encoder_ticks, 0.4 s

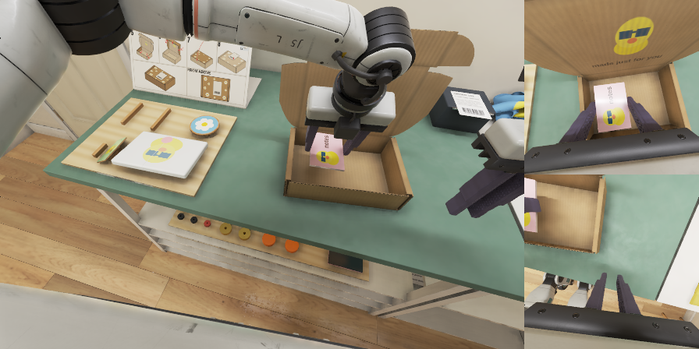R joints 103 68 -95 118 -81 95 -130, 386 -303 893, -1 0 -100, 1 -100 0, 24. L joints 108 -3 -108 80 -88 72 -96, 515 -76 875, 34 0 -94, 1 -100 0, 73. Torso joints 271. Base. Head 9 53. Camera 144 12 1232, 60 10 -79, 16 -99 0
3224,2818,971,3390,1122,3127,564,24,3280,2010,817,2955,1044,2867,952,73,271,0,0,2048,2152,2646

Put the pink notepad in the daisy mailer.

3224,2818,971,3389,1121,3127,564,24,3254,2005,796,2956,1020,2845,966,67,271,0,0,2048,2152,2646
